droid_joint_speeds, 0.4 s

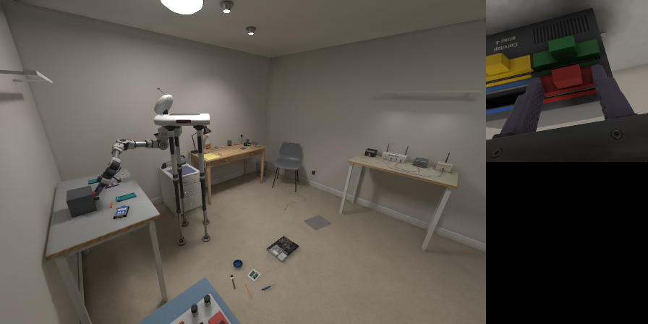R joints -32 100 -106 77 -115 71 -92, 576 637 117, 54 31 -79, -50 87 0, 52. Torso joints 679. Base. Camera -228 1995 784, -18 -92 -33, -98 19 2

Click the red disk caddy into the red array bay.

[0.08, 0.07, 0.01, 0.34, -0.04, 0.02, 0.12, 0.50, 0.000, 0.000, 0.000, 0.000]
